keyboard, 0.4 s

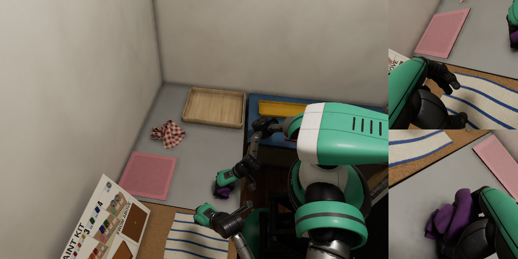R 133 1046 577, 0 100 0, -99 0 -10, 26, tips 18 28 122, 23 88 129, 7 49 125, -10 40 61, -21 39 56. L 50 912 377, 0 100 1, 63 1 -78, 36, tips 15 -21 124, 24 -73 125, 6 -73 125, -10 -40 66, -21 -39 59. Base. Camera 1861, 0 73 68, 100 0 0

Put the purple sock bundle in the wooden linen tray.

R> a10 r46 w12 x23 thumb 0 5 -3 index 0 -6 -2 middle 0 -1 -1 ring 0 1 -3 little -1 0 -2 L> x1
